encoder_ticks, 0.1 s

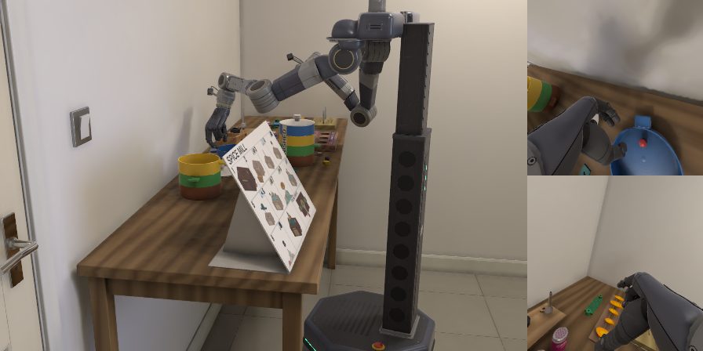R joints 54 25 -46 116 -26 -83 63, 503 -419 249, 53 -23 -82, 29 -86 43, 72, tips 15 -13 123, 15 106 124, 7 44 74, -10 40 66, -22 39 60. L joints 11 65 -69 53 40 -95 103, 603 115 79, -13 -29 -95, -38 -87 32, 37, tips 15 -21 124, 23 -73 125, 6 -72 125, -10 -40 66, -21 -39 60. Torso joints 691. Base. Camera -431 2070 596, 38 -88 -28, -92 -40 0
2662,2332,1522,3371,1755,1106,2769,72,15,-13,123,15,106,124,7,44,74,-10,40,66,-22,39,60,2169,2793,1265,2647,2506,970,3217,37,15,-21,124,23,-73,125,6,-72,125,-10,-40,66,-21,-39,60,691,0,0,2048

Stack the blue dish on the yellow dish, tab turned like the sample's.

2662,2332,1522,3371,1756,1106,2769,72,16,-13,123,16,106,124,6,44,74,-10,41,66,-21,39,60,2166,2785,1264,2638,2501,981,3217,31,15,-25,124,23,-69,125,6,-68,125,-10,-40,66,-21,-39,60,691,0,0,2048
